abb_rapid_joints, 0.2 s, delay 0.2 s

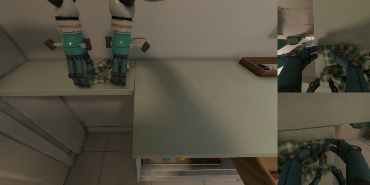R joints 83 11 -72 50 86 -80 -126, 497 62 821, -12 10 -99, -99 1 12, 31, tips 0 -25 145, 12 24 146, -12 24 146. L joints 98 43 -116 77 -63 59 41, 490 184 820, -14 0 -99, 99 -1 -14, 31, tips 0 24 145, 12 -23 147, -12 -24 147. Torso joints 485. Base. Head 0 44. Camera 190 0 1046, 72 0 -69, 0 -100 0
T_ROB_R: MoveAbsJ [82.8,10.6,-72.4,49.6,85.6,-80.1,-125.7], vmax, fine, tool0;
T_ROB_R: g_MoveTo 31.3;
T_ROB_R: Set_thumb [0.0,-24.6,145.2];
T_ROB_R: Set_index [11.5,23.8,146.4];
T_ROB_R: Set_middle [-11.5,23.9,146.3];
T_ROB_L: MoveAbsJ [98.5,42.6,-116.3,77.3,-62.7,58.5,41.0], vmax, fine, tool0;
T_ROB_L: g_MoveTo 30.9;
T_ROB_L: Set_thumb [0.0,24.2,145.2];
T_ROB_L: Set_index [11.5,-23.5,147.0];
T_ROB_L: Set_middle [-11.5,-24.0,146.5];
Set_torso [485.4];
Set_base [0.0,0.0,0.0];
Set_head [0.0,44.0];

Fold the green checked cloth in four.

T_ROB_R: MoveAbsJ [82.3,11.2,-72.5,51.2,85.0,-79.6,-124.7], vmax, fine, tool0;
T_ROB_R: g_MoveTo 31.4;
T_ROB_R: Set_thumb [0.0,-24.2,145.1];
T_ROB_R: Set_index [11.5,23.0,146.2];
T_ROB_R: Set_middle [-11.5,23.6,146.2];
T_ROB_L: MoveAbsJ [98.6,43.2,-117.2,78.0,-62.6,57.6,40.8], vmax, fine, tool0;
T_ROB_L: g_MoveTo 31.9;
T_ROB_L: Set_thumb [0.0,25.3,145.7];
T_ROB_L: Set_index [11.5,-22.7,146.9];
T_ROB_L: Set_middle [-11.5,-23.4,146.4];
Set_base [0.2,0.1,0.0];
